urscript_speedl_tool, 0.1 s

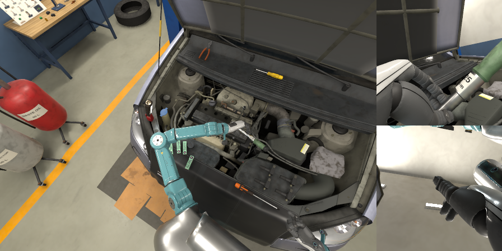R 375 710 -3, 5 -85 52, -98 6 19, 0, tips 65 96 80, 23 80 105, 5 84 111. L 268 918 431, 64 75 -19, -70 45 -56, 12, tips 15 -33 124, 19 -60 124, 4 -59 125. Base. Camera 2006, -6 88 48, 100 7 0

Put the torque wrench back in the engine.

speedl(in_tool([0.000, 0.000, 0.000, 0.00, 0.00, 0.00]), a=5) # right
rq_move(255) # right
set_thumb([0.000, 0.000, 0.000]) # right
set_index([0.000, 0.000, 0.000]) # right
set_middle([0.000, 0.000, 0.000]) # right
speedl(in_tool([-0.211, 0.038, -0.018, -0.20, -0.61, -0.40]), a=5) # left
rq_move(254) # left
set_thumb([0.000, 0.000, 0.000]) # left
set_index([0.000, 0.000, 0.000]) # left
set_middle([0.000, 0.000, 0.000]) # left
set_base([0.000, 0.000, 0.00])
